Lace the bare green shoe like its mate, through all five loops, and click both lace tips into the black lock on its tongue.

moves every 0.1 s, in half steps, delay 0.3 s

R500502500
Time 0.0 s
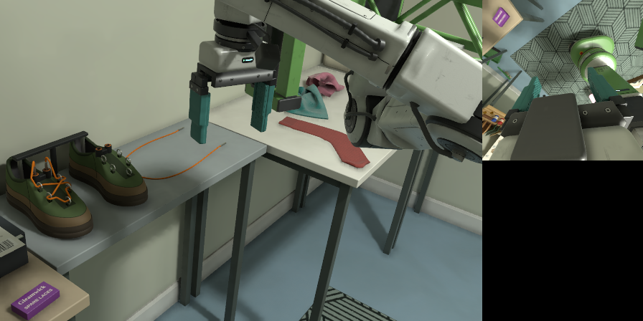C528 R505576414500600500583500556094e573546376

hold
R500504500e500494500
Re501490499
Re501488496
Re501486496
Re501482496
Re503480494
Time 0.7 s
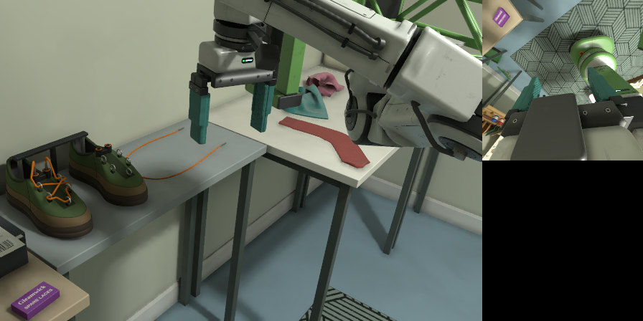C528 R505577414500600500583500556094e573546376

Re501478493
Re501478493
Re501478493
Re501478493
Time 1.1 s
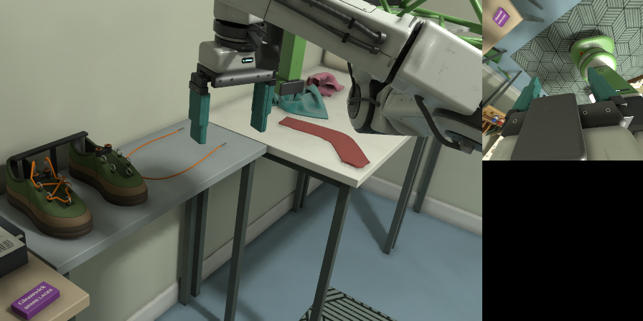C528 R505577414500600500583500556094e574543375

Re501476493
Re501476493
Re500476494
Re501478496
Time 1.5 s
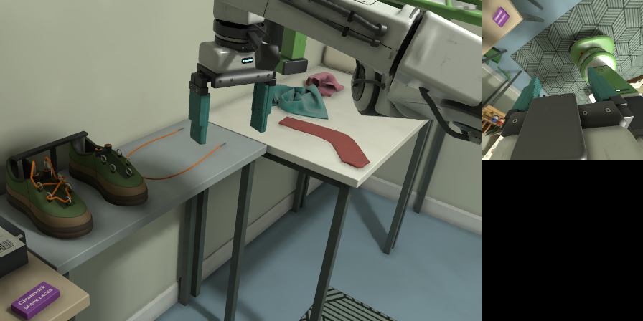C528 R505577414500600500583500556094e574539373

Re501480496
Re500482497
R500500500e500484497
Re501488499
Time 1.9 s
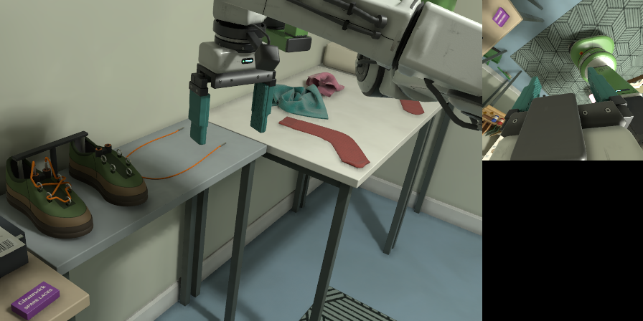C528 R505577415500600500583500556094e574535372

hold
Re500492500
hold
hold
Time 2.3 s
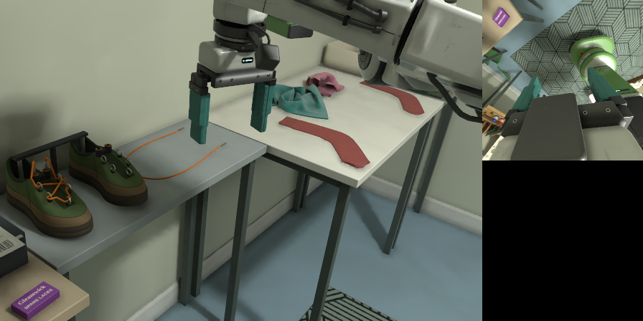C528 R505577415500600500583500556094e574532371

hold
hold
hold
Re493518496
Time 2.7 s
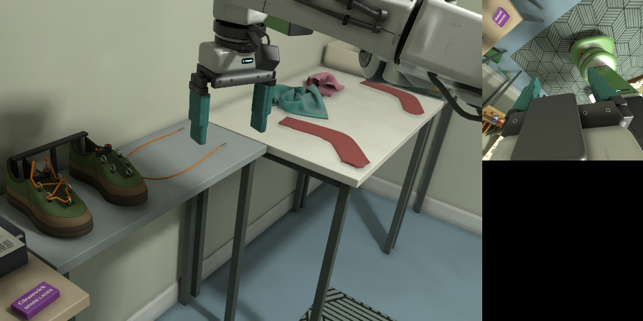C528 R505577415500600500583500556094e574532371

Re487534493
Re482542493
R497506508500498500460
R492516520500494500460e484484504
R480532543500486500460e466470509
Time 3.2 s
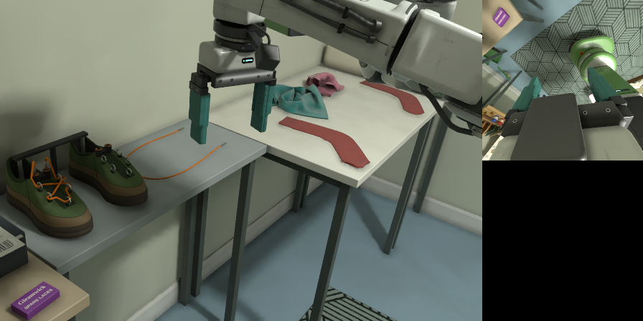C528 R505577414500600500583500556094e573536370

R468550567500478500460e438480509
R458562585500472500460e408496513
R454568595500470500460e390506520
R452572599500468500461e381512529
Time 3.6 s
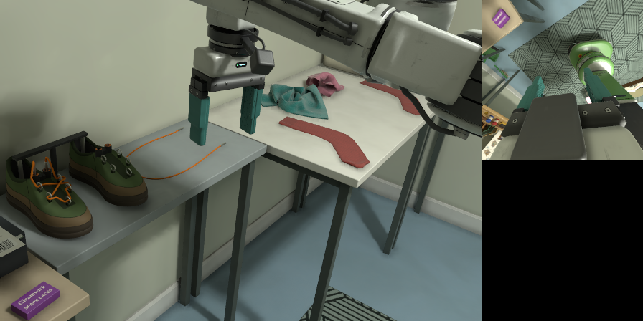C528 R502581421500600500578500562077e568536370

R452574602501468501500e380530536
R452572602501468501500e380538547
R452570602501466501500
R461566602500464500500
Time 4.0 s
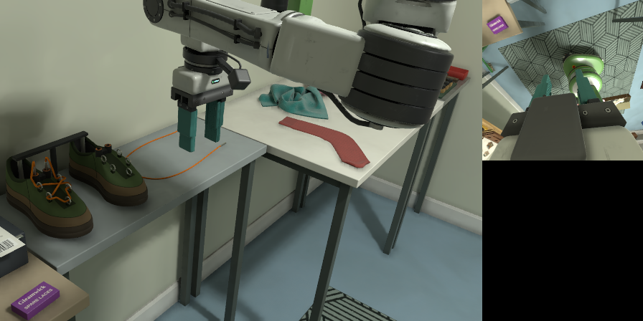C528 R492595441501600500562500578046e545538375

R475560605500462500500
R491554612500460503500
R508546617501454501500e414518584
R518540619501452501500e418518591
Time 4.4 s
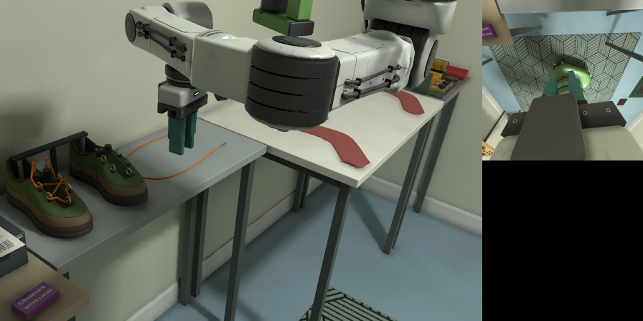C528 R484610463501600500541500591024e521546386

R520538622501450501500e426548598
R520538622500450500500e434576606
R520540622500450500500e444574611
R522536620501452501500e452546616
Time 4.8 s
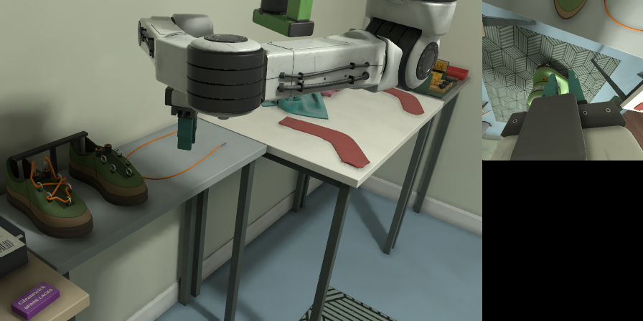C528 R485619488500600500509500600024e502552404

R523538622501452501500e460532618
R526532624500452500500e467526625
R532524627500454500500e475520627
R535516627501456501500e485514629
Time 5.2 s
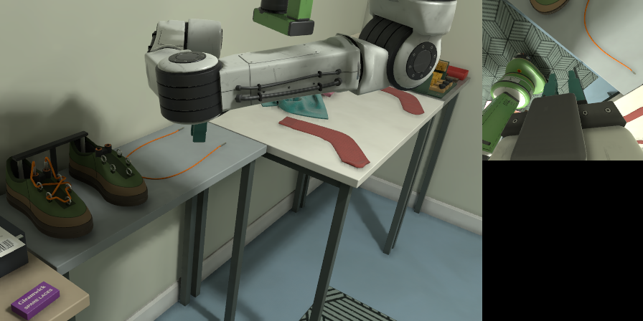C528 R490627514500600500474500596024e489566428

R536512626503456500500e495510627
R537508621503458500500
R536508617501462501500e515518619
R529506599501468501500
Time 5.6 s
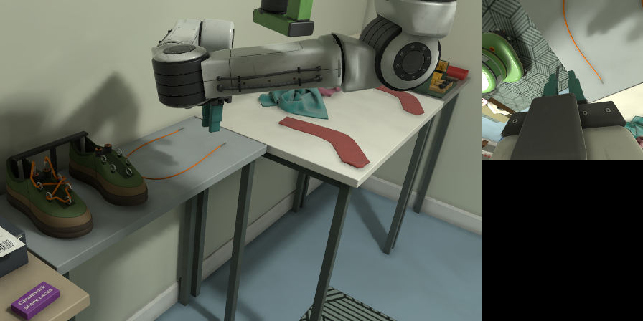C528 R497632541500600499443501582024e484572456

R520506568501478501500
R509502537503488500500
R503502514
R500500503
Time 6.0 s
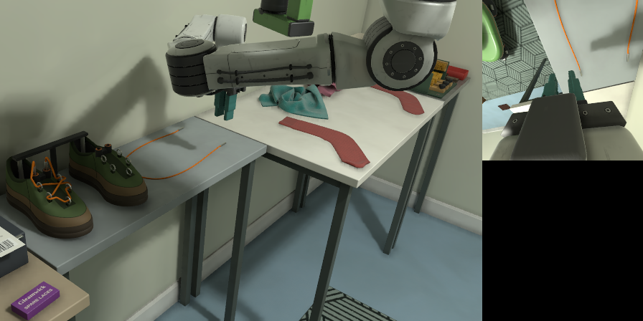C528 R504633563500600499424501565024e487575481

R500500500500500500500
hold
hold
hold
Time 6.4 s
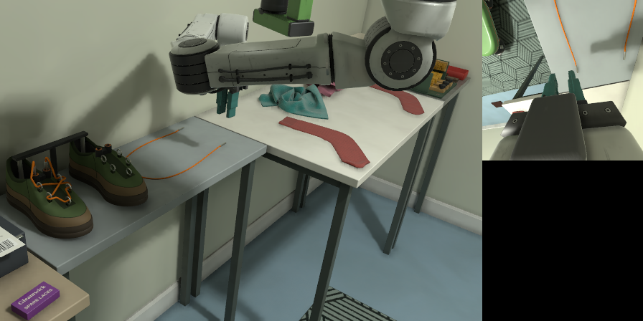C528 R505633566500600500422500562024e488576485

hold
R499504499
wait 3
R499512510500496500500
R496524521500494500500
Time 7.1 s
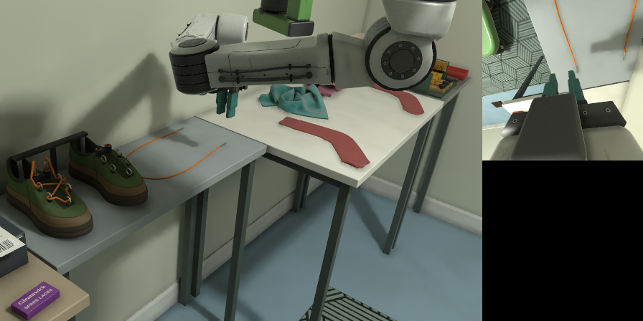C528 R505633566500600500422500562024e488576485

R493546538500488500500
R490562550500484500500
R492570548501484501500
R493568538501488501500e521520535
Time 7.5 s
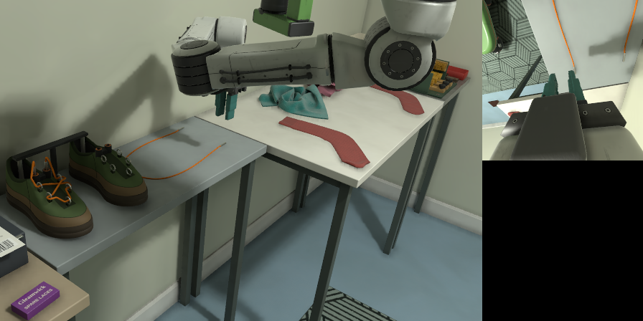C528 R504637569500600500420500560024e489577487

R496564521
R499556510500498500500
R500544503
R499528501
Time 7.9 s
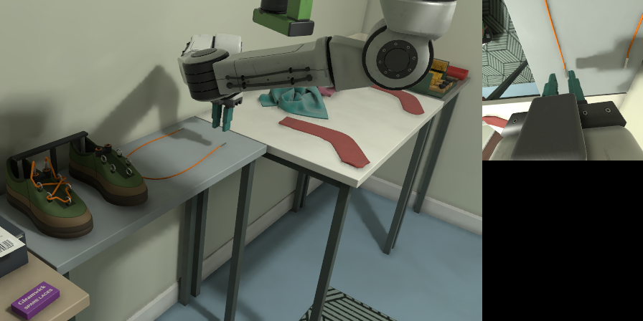C528 R502651578500600500414500551024e494583496

hold
R501504499
hold
R500502500
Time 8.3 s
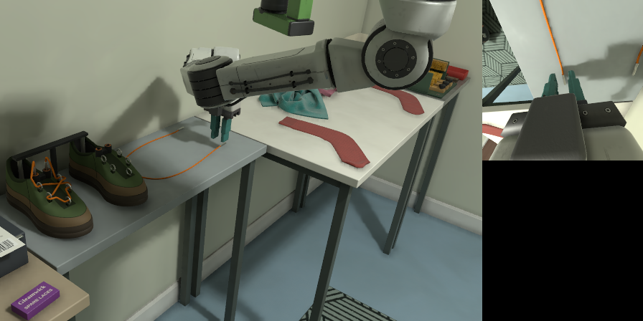C528 R502659579500600500414501551024e497587498

hold
R500508500
R500516500
R501526501
R501530501
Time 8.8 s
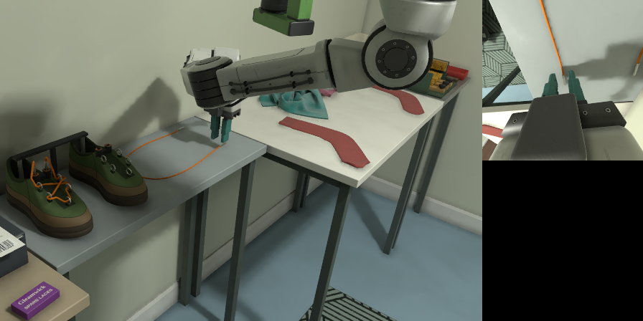C528 R502659579500600500414500551024e497588498

R503528500
R501520499500500500476
R501512501
hold
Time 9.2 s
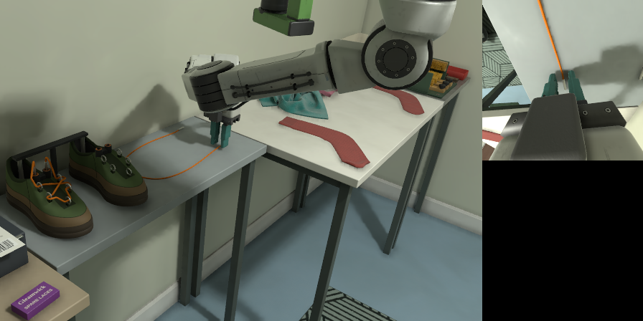C528 R502664579500600500414500551024e498590498

hold
hold
hold
hold
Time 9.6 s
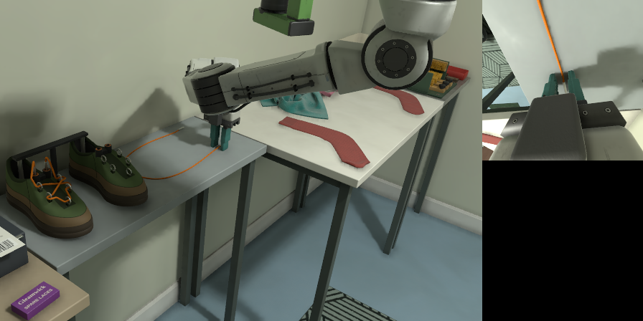C528 R502666579500600500414500551023e499591498

hold
R501502499
R500494497e492486497
R500482494
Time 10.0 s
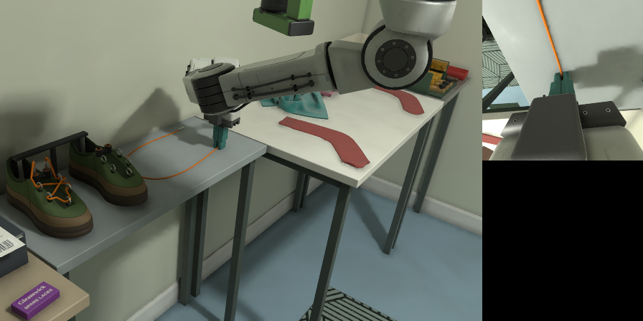C528 R503666579500600500414500551005e499591498

R494464480
R493454459500502500500
R487452436500504500500
R483456421499506501500
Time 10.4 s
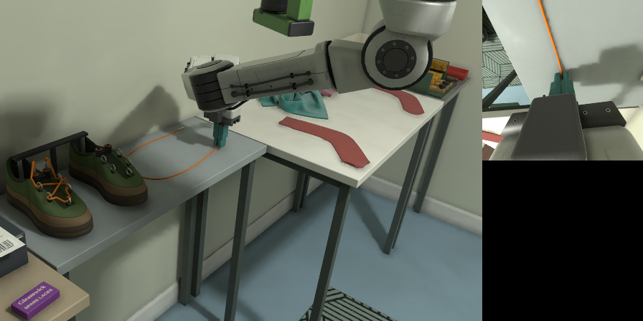C528 R503663578500600500414500551005e497589498

R471460410496502501500e467472414
R460462404494498503500e470466411
R447466400493494504500e476466414
R437470398490492507500e483470415
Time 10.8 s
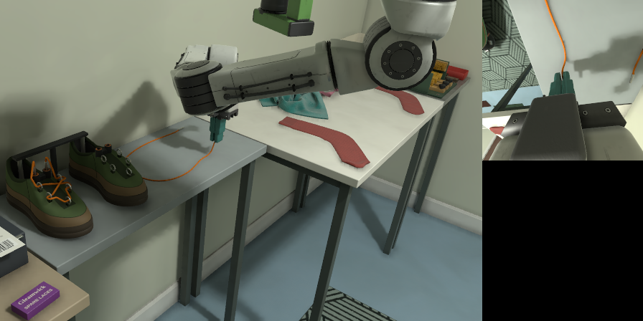C528 R499653564499600500416499554005e491586485

R433472397490490507500e487466419
R433472400489490509500e490462422
R434472398487488507500e494462424
R434472398489488506500e498462428
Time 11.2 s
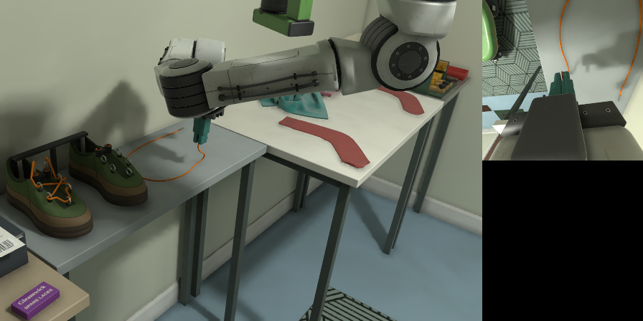C528 R488645543495600495413498550005e486581466

R433474400489488506500
R437478404487488507500
R442482411487486507500
R446486415487486507500e505468455
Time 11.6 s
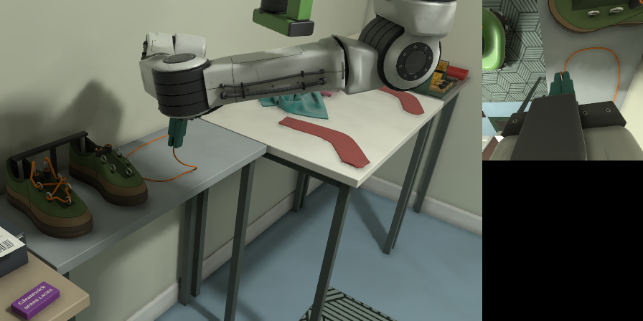C528 R473639522491599487410498543005e485573450

R449490421486486506500e504468465
R453492428487486504500e506482472
R464494445489488503500e506496480
R477498463492492503500e503494489
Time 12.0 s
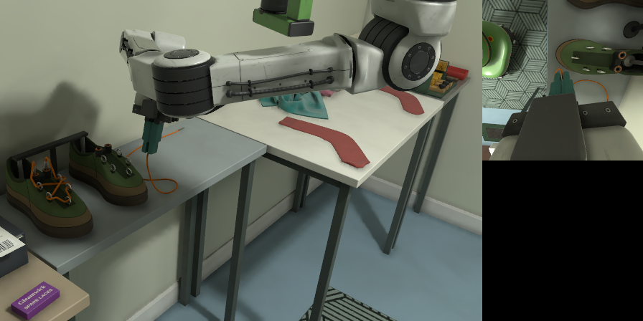C528 R461635503488596477406496534005e486568438

R490500484496496501500e500494497
R497500494
hold
R500502500
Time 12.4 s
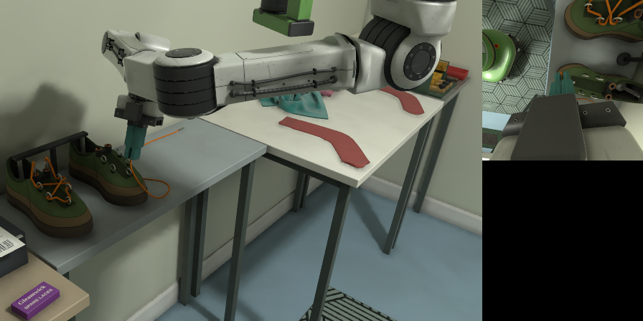C528 R454634493488594469404497527005e487566434

hold
hold
R490508493514510506500
R480514483528522511500
R469520472542538514500
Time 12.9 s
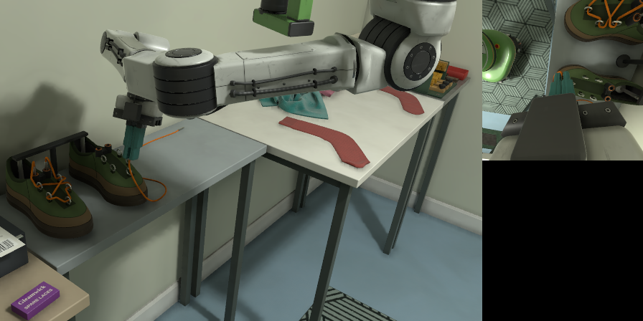C528 R454634492488594469404497526005e487566433

R463526472550548518500e576540378
R466534483544542515500
R477540503531530511500
R489546520517518506500
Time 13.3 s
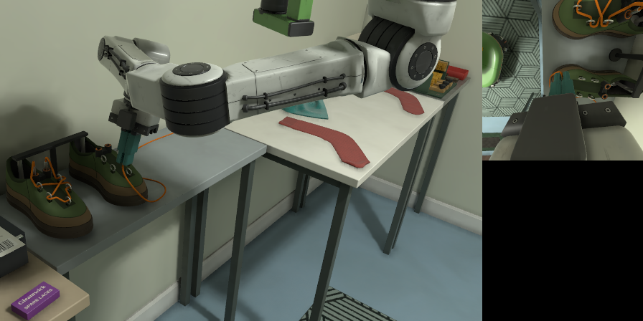C528 R450636489479597489409485539005e494570420

R497542525508510503500
R506530528
R510518527
R514510525e492500511
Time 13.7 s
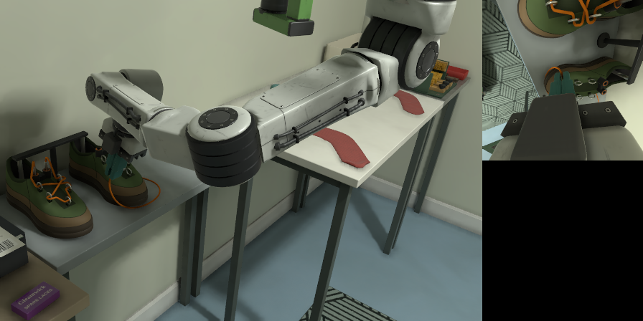C528 R445644489472594518422467553005e504580408

R516508524e490496510
R513504518e493496507
R510504513500500500510e496496504
hold
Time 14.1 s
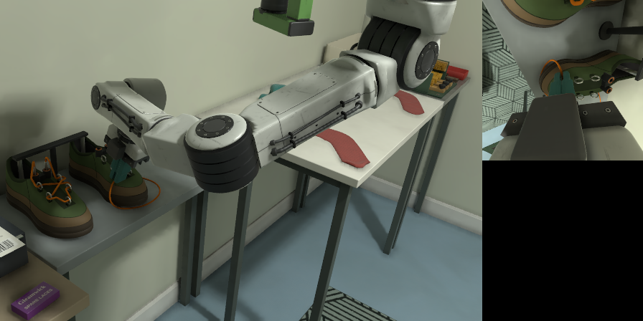C528 R447648495472594520423466554005e503584411

hold
hold
R500502500
hold
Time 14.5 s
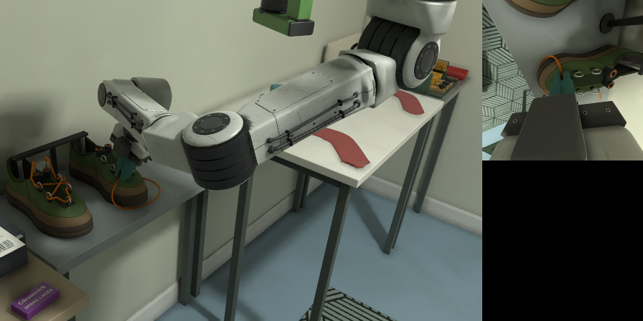C528 R448648498472594520423466554005e502584413

R500500500
R503492497
R506484497
R507478496
R511478500
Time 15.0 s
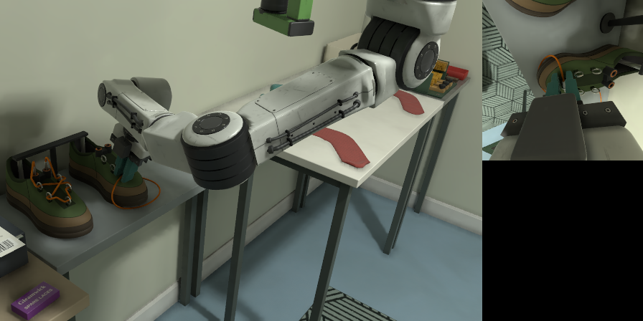C528 R449648498472594519423466554015e502584413

R517484511
R521492527
R523500534
R520508534e486498520
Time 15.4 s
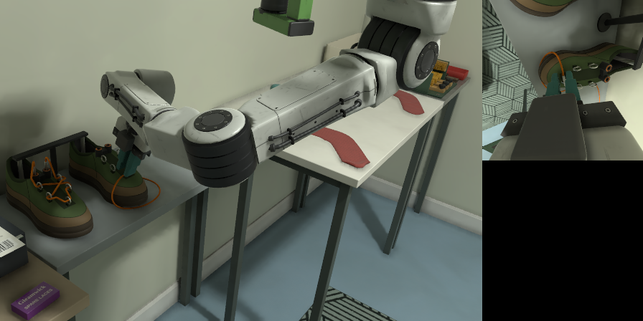C528 R451644497472594519423466554015e502582411

R510518524e490502516
R499526513e494506511
R493528504e499508507
R492526503
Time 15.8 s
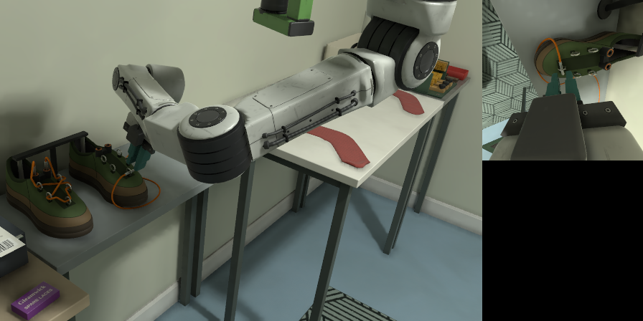C528 R455644504472594519423466554015e500582414

R494518503
hold
hold
hold
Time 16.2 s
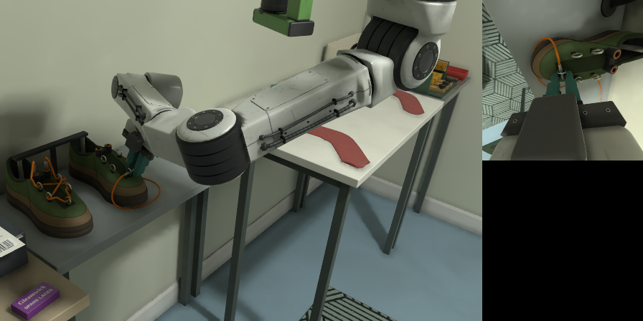C528 R453649505472594519423466554015e500584417

R501500499500500500485
hold
R500502500
hold
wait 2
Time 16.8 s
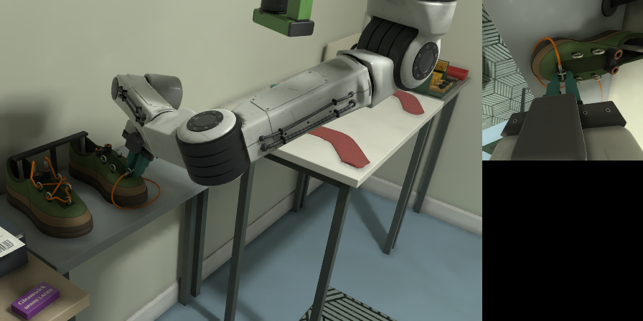C528 R454649505472594519423466554011e500585417

hold
hold
R500500506
R504500510
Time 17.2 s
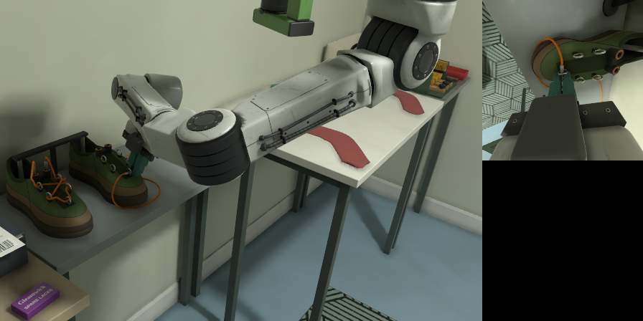C528 R454649505473594519423467554007e500585417

R516498524501500499500
R533496544500500497500
R554502562496502490500e473496547
R563506570489500483500e462492572
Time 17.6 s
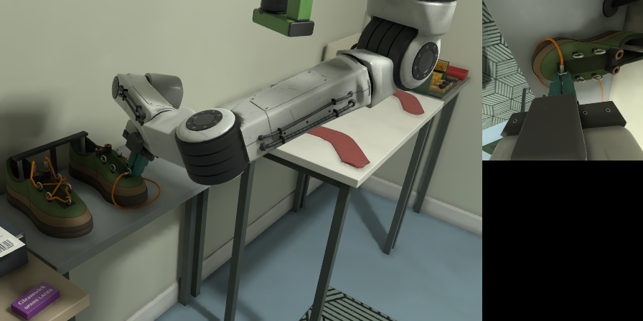C528 R454649505472594518423467554007e500585417

R571510582486500477500e459496595
R578514589484500476500e464502608
R580520590487500479500e474508609
R575524592490502484500e485514606
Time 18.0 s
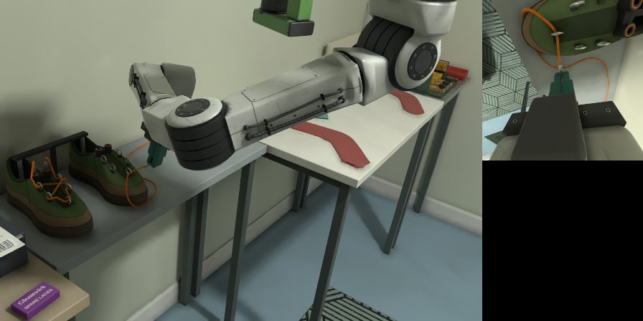C528 R466649519481597513421477556005e494585427

R571528590493502490500e493516600
R570530589496502493500e500518596
R570532589497502494500e508518595
R567532589499504496500e512516596
